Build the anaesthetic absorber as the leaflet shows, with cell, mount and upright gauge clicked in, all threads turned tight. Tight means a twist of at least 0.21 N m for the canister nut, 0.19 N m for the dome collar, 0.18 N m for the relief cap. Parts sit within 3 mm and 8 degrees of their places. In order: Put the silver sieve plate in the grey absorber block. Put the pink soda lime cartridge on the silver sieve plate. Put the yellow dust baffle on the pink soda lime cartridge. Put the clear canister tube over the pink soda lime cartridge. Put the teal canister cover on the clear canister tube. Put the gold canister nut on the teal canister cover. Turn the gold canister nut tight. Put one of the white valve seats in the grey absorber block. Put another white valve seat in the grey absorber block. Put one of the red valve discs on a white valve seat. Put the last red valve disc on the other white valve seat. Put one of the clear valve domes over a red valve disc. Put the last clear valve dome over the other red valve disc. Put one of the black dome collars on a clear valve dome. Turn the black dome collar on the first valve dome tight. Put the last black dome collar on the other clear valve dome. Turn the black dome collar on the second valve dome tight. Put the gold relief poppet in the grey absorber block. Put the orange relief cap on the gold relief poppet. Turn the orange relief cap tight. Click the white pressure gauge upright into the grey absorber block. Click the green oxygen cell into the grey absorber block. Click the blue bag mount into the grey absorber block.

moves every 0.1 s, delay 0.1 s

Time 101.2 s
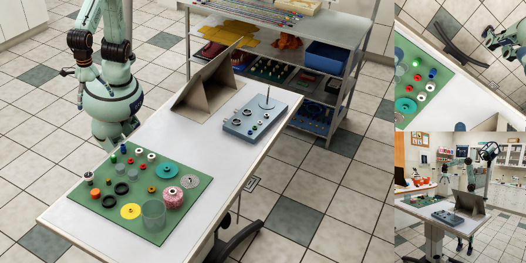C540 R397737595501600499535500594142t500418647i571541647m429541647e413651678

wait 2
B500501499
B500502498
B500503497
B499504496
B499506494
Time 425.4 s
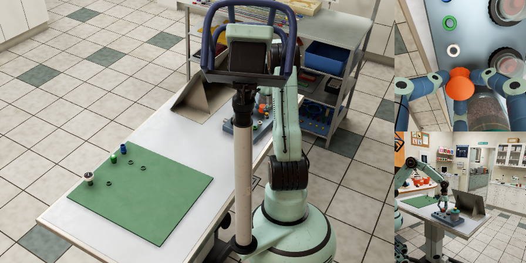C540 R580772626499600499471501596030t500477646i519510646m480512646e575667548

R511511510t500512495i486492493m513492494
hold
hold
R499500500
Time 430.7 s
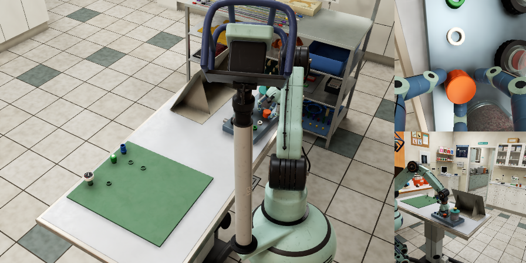C540 R584784629469595503460485590039t500472646i524514647m476514646e587675558

hold
Rt500504500i496498500m504498500
hold
R500500500500501500500t500504500i496498500
R500500500500505500500t500499500i496497500m499500500
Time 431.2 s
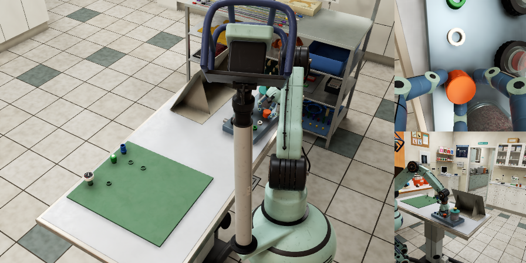C540 R584784629469595502460485590035t500474647i522513647m478513646e587675558

R500500499500521500500t500503499i496498499m504498499
R499500498500539499500t500508497i491495496m509494496
R499501498500548499500t500509497i490496495m510494496
R498500498501550500500t500509497i489495495m510493496
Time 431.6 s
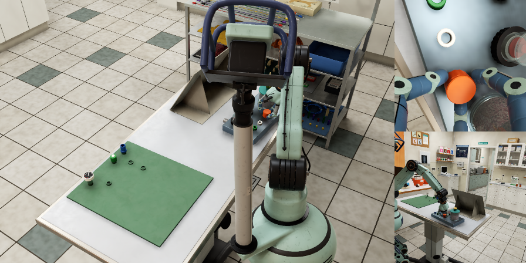C540 R584784629472595511489485598033t500475646i521511647m479513646e586672554

R498500498501550500500t500510497i488494495m511492495
R498500498500549500500t500510496i487493494m513490494
R498500499500546500500
R498500499500542500500
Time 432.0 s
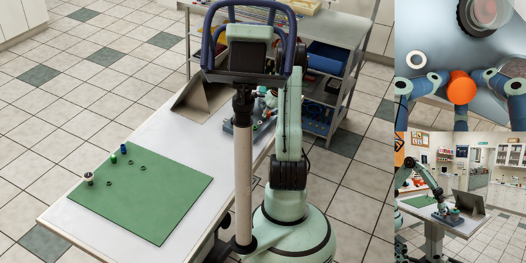C540 R584785629487595528559485580031t500476646i520512646m480513646e581666548

R498500499500540500500m512490494
R498500500500539499500
R497500500500539499500
R497500500500541499500
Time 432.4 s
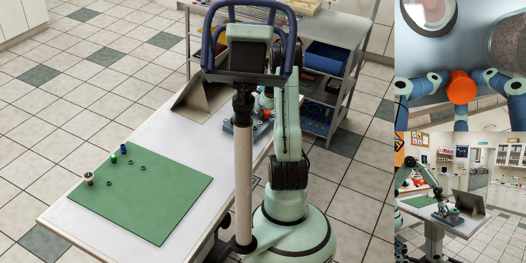C540 R584785629505595530594485531031t500476646i520512646m480513646e576665546

R498499501500544499500
R498499501500546499500
R498499502501549499500i486493493m512489494
R498499502501550499500
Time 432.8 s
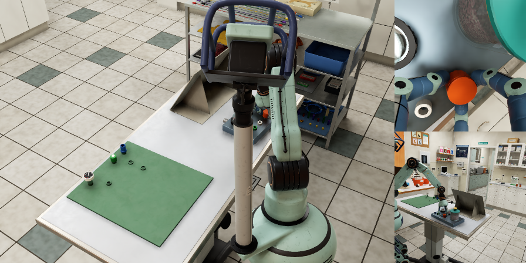C540 R584785629522595521594485469031t500477646i520512647m480513646e572668550

R499499502500549499500
R499499502500535499500
R499499501500515499500
hold
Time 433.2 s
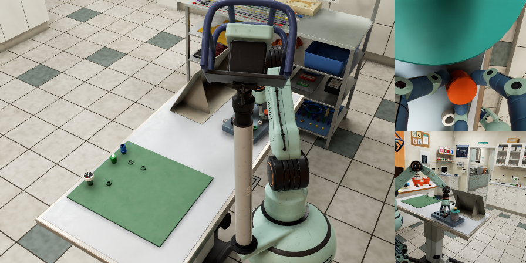C540 R584785629531595503555485418031t500477646i520512646m480513646e570674556

hold
Rt500506498i490496496m508492496
Rt500501499i498499499m502498499
R499499500500493500500t500498500i501501500m499501500
R499499499499474500500t500497500i503501500m497502500
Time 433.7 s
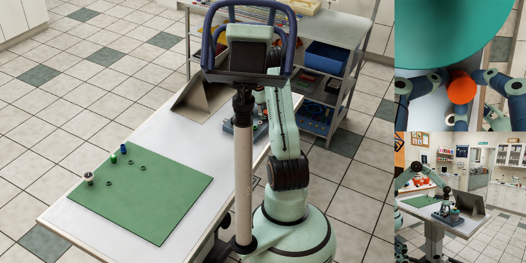C540 R584785629531595502553485417033t500476646i521513647m479514646e570675557

R500499498499458500500m498501500
R501500498500451500500t500499500
R501500498500451500500
R502500498500453500500
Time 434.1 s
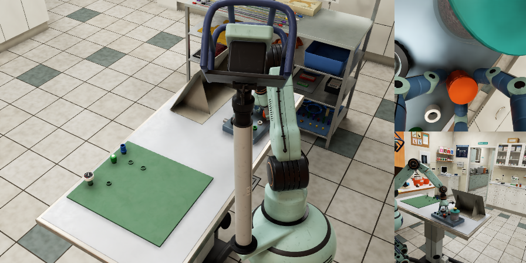C540 R583785629524595519591484462038t500473646i523514647m477515647e571670551

R502500498500454501500
R502500499499457501500i501501500
R502500500500460500500
R502500500500461500500t500499500m499500500
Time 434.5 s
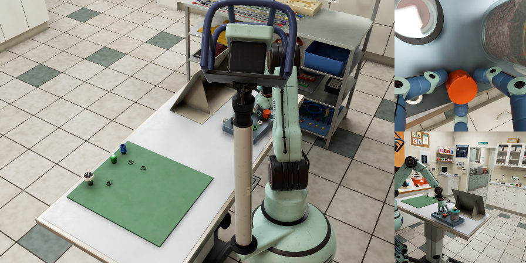C540 R584785629507595530595485526038t500474646i524514647m477515647e575666547

R502500500500460500500
R502500500500459501500
R502500501499456501500m499499500
R501500502499452500500t500499501
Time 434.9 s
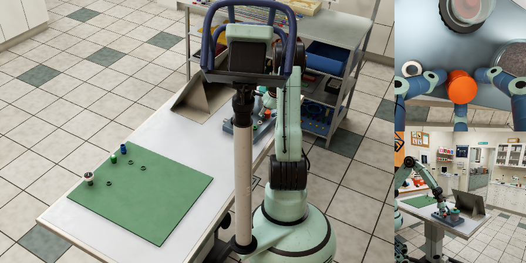C540 R584785629489595529564485575040t500473646i524514647m476515647e580666547

R501500502500449500500
R501500502500449501500
R501501502500450501500
R501501502500453500500
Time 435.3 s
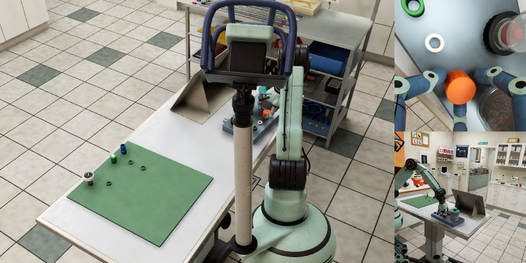C540 R584785629472595514496485599041t500472647i524515647m475514647e585670553

R501500501500469500500
R501500500500487500500
hold
R500500500
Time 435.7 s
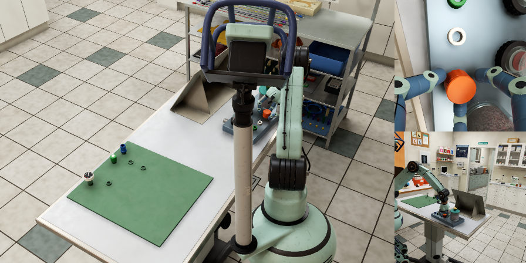C540 R585785629469595503459484590041t500472647i524515647m475514647e587675558

Rt500506500i495497500m504498500
R500500500500501500500
R500500500500503500500t500506500i495497500m504498500
R499500499500519500500t500502499i499499499m501500499
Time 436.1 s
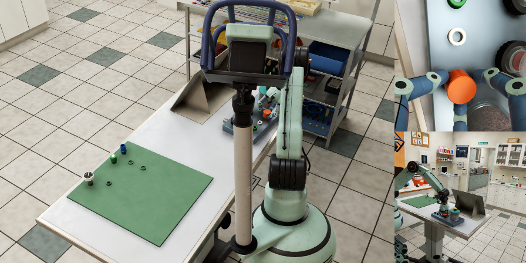C540 R585785629469595503460484591034t500475647i521513647m478513647e587675558

R499500499500538500500t500506498i494496497m506496498
R498500498500548500500t500510495i488494494m510493495
R498500498500550500500t500513494i485492493m514491493
R498500498500550500500t500512495m513491494
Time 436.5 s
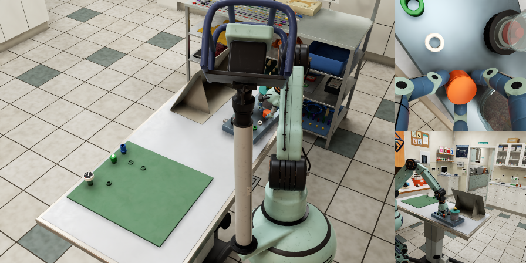C540 R584785629476595518515485598032t500477647i520512646m479513646e585670553

R498499499500549500500
R497499499501546499500
R498499499501542499500
R498499500500541500500
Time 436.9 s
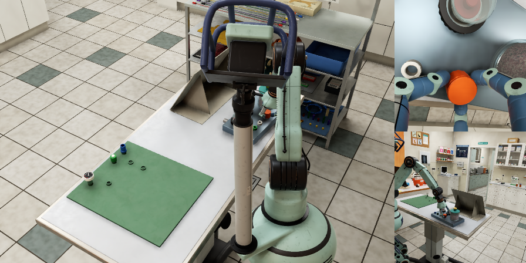C540 R584785629494595530575484564031t500477646i520512646m479513646e580666547

R498499500500539500500
R498499500500539500500
R498499500500541499500
R498499501500544499500m512489493
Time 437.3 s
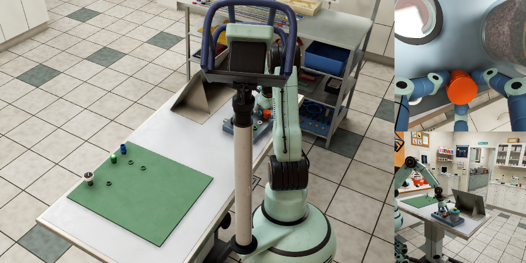C540 R584785629511595528598486512031t500477646i520512646m480513646e575666547

R498499502501547499500
R498499502501549499500
R498499502500549499500
R499499503500550499500
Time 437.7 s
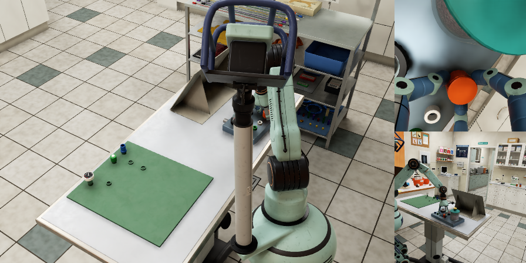C540 R584785629526595515583485446031t500478646i520512647m480513646e571670551

R499498502500537499500t500510496i485493493m512489494
R499498501500517499500
hold
hold
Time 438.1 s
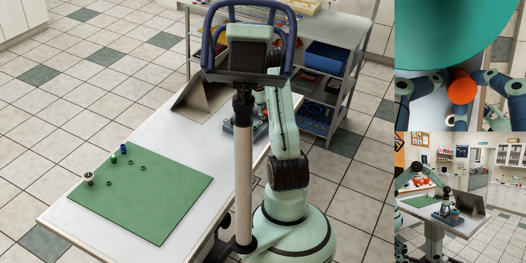C540 R584785629530595502552485416031t500477646i520513647m479513646e570675557

Rt500507498i489494496m509492496
Rt500502499i497498499m503498499
R499499500500495500500t500499500i501501500m499501500
R499499499500477500500t500497500i503502500m497502500
R500499498499459500500t500497500
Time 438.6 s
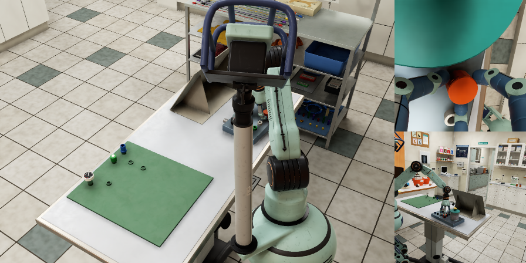C540 R584785629530595504558485420035t500476646i522514647m478514647e570674557

R501499498499451500500
R502500498500450500500m500499500
R502500498500452500500t500499500m500499500
R502500498500454500500t500499500i501500499
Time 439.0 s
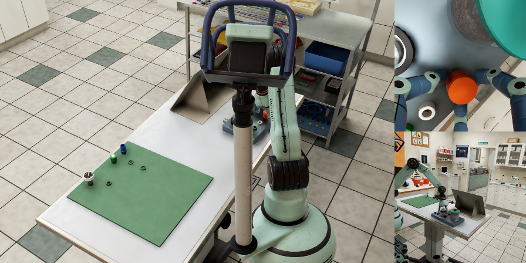C540 R584785629520595523596485478039t500474646i523515647m476514646e572668550

R502500499500457501500t500499500
R502500499500460501500t500499500m499500500
R502500500500461500500i501500500
R502501500500460500500
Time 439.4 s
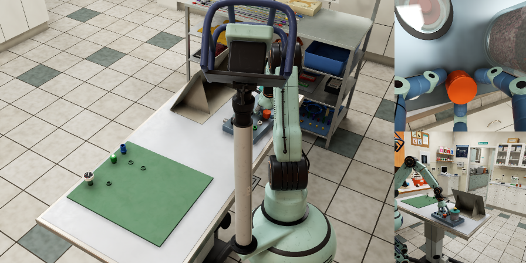C540 R584785629503595531591485538040t500472647i524515646m476514646e576665546

R502501500500459500500
R501500501499456500500
R501499501499452501500
R502500502500449501500
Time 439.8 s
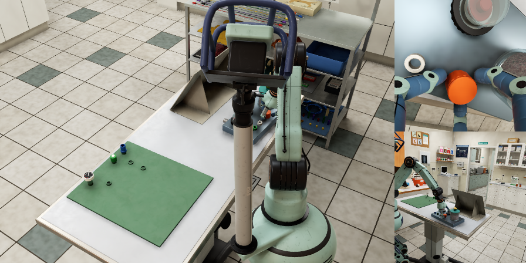C540 R584785629485595526551485584040t500472647i524514646m475514646e581666548

R502500502500449501500
R501500502500450500500
R501500502500451500500
R501501502500467500500
